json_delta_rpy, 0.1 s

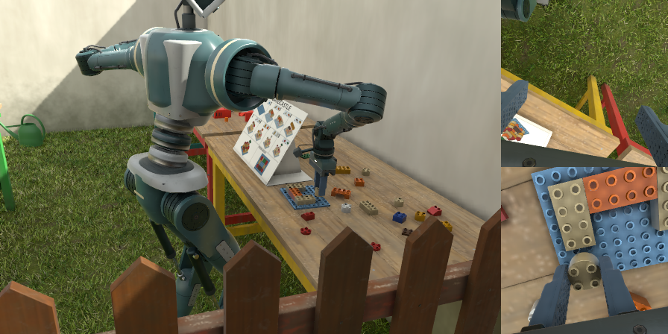R 389 -211 51, 0 1 -100, 41 91 1, 30. L 199 432 283, 0 0 -100, -1 100 0, 110. Base. Camera -615 -1077 653, 58 72 -37, 78 -62 2

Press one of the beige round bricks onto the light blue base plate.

{"right": {"position": {"x": 0.2, "y": -0.1, "z": -3.7}, "grip": 0.00}}
